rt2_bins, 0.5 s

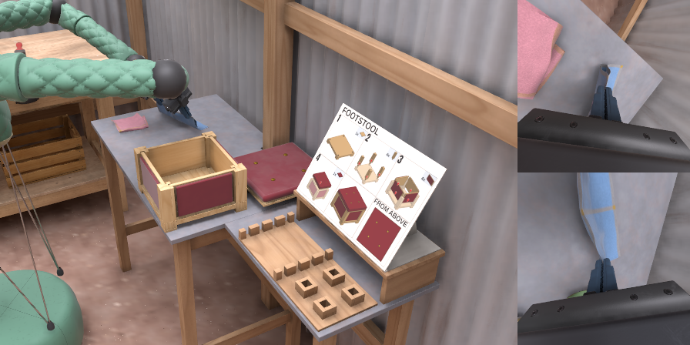R 824 7 72, 45 13 -89, 83 30 46, 2. L 774 174 72, 44 13 -89, 84 27 46, 2. Base. Camera 44 -1941 1103, 42 74 -53, 87 -49 1

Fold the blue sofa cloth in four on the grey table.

0 108 122 103 128 128 128 252 108 122 103 128 128 128 252 128 128 128
